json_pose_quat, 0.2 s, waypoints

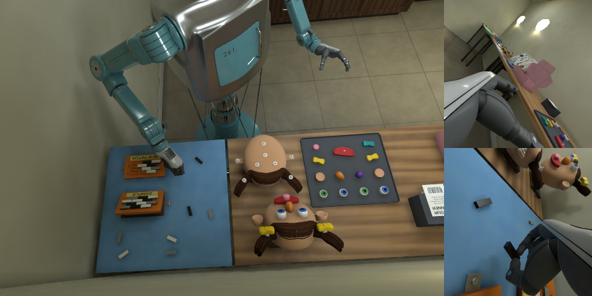R 217 -437 42, 10 -38 -92, 96 28 -1, 2, tips 18 34 106, 18 58 108, 7 45 63. L 302 410 79, 77 -63 0, -63 -77 2, 96, tips 15 12 123, 21 -106 124, 4 -106 125. Base. Camera 648 -445 1114, -33 20 -92, 63 77 -6
{"right": {"position": [0.217, -0.437, 0.042], "rotation": [0.156, 0.588, 0.784, -0.123], "gripper": 0.002, "thumb": [0.018, 0.034, 0.106], "index": [0.018, 0.058, 0.108], "middle": [0.007, 0.045, 0.063]}, "left": {"position": [0.302, 0.410, 0.079], "rotation": [0.244, 0.670, -0.232, 0.662], "gripper": 0.096, "thumb": [0.015, 0.012, 0.123], "index": [0.021, -0.106, 0.124], "middle": [0.004, -0.106, 0.125]}, "base": [0.000, 0.000, 0.000]}

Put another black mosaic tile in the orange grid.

{"right": {"position": [0.180, -0.478, 0.045], "rotation": [0.137, 0.700, 0.686, -0.146], "gripper": 0.000, "thumb": [0.018, 0.036, 0.105], "index": [0.019, 0.054, 0.105], "middle": [0.007, 0.045, 0.064]}}
